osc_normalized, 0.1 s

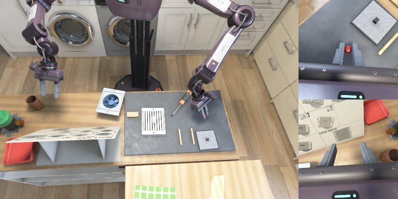R 585 -281 227, 65 2 -76, 3 -100 0, 53. L 444 488 69, 34 48 -81, 82 -57 1, 16. Base. Camera 937 237 1000, -48 -6 -87, -20 98 4

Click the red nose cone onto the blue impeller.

[0.000, 0.000, 0.000, 0.000, 0.000, 0.000, 0.04, 0.032, -0.134, 0.054, 0.005, -0.004, -0.121, 1.00, 0.000, 0.000, 0.000]
